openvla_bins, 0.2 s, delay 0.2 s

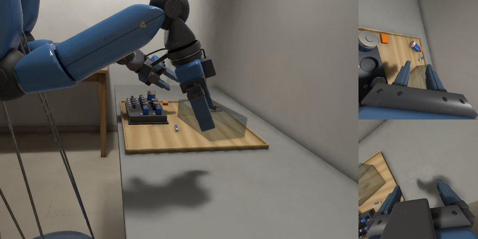R 59 -13 619, 35 86 38, -8 43 -90, 94. L -29 -138 1070, 69 34 64, 70 -54 -46, 40. Base. Camera 1121, 7 -94 -32

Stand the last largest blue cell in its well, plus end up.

128 128 128 128 128 128 255 145 132 142 80 109 125 109 128 128 128
